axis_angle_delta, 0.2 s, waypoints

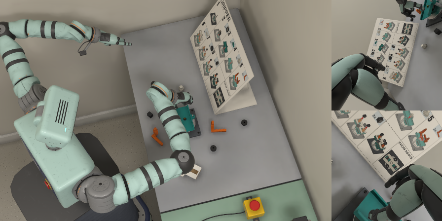R 551 -41 103, 0 -3 -100, 95 -32 1, 33, tips 12 7 105, 13 69 105, 5 37 62. L 478 302 223, 46 8 -89, -63 73 -26, 61, tips 13 11 103, 13 -89 104, 5 -37 63. Base. Camera 74 -784 1838, 21 40 -89, 81 -59 -7

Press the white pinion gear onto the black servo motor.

right position: 4.5 7.6 -1.7; rotation: 0.11 -0.14 0.98 16.4; gripper: 2.2; thumb: 0.0 0.5 0.0; index: 0.0 -0.9 0.0; middle: 0.0 0.0 -0.1
left position: 0.0 0.0 0.0; rotation: -0.83 -0.01 0.55 0.7; gripper: 6.1; thumb: 0.0 0.0 0.0; index: 0.1 0.0 0.0; middle: 0.0 0.0 0.0
base: 0.0 -0.1 0.0
